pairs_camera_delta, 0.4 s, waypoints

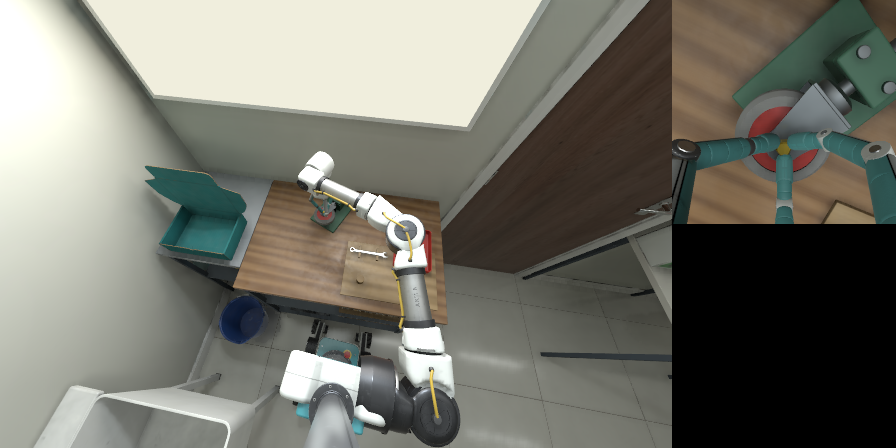R -54 -57 1025, 0 49 87, 97 22 -12, 9, tips 0 -11 199, 9 5 199, -10 6 199. Camera 969, 0 -49 -87

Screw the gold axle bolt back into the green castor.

position x=+1 y=+1 z=+0 rotation rx=-0.1 ry=+2.0 rz=+3.5 grip=+4 thumb thumb_x=+0 thumb_y=-2 thumb_z=+0 index index_x=+1 index_y=+0 index_z=+0 middle middle_x=-1 middle_y=+1 middle_z=+0
